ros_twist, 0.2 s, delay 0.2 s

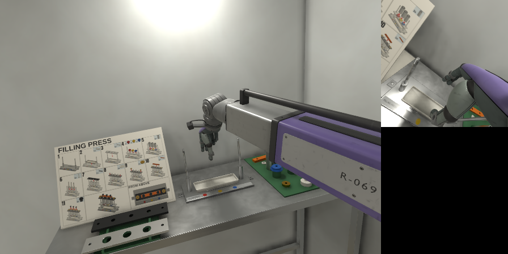R 745 216 1025, 0 2 -100, 100 4 0, 70, tips 15 5 122, 24 89 123, 6 91 123, -8 31 77, -18 32 67. Base. Camera 8 356 1366, 95 -12 -29, -16 -98 -14

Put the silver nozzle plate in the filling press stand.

twist: {linear: {x: -0.095, y: 0.185, z: 0.098}, angular: {x: 0.00, y: 0.00, z: 0.00}}
gripper: {position: 0.070}
thumb: {thumb_x: 0.000, thumb_y: 0.000, thumb_z: 0.000}
index: {index_x: 0.000, index_y: 0.000, index_z: 0.000}
middle: {middle_x: 0.000, middle_y: 0.000, middle_z: 0.000}
ring: {ring_x: 0.000, ring_y: 0.000, ring_z: 0.000}
little: {little_x: 0.000, little_y: 0.000, little_z: 0.000}
cmd_vel: {linear: {x: 0.000, y: 0.000}, angular: {z: 0.00}}
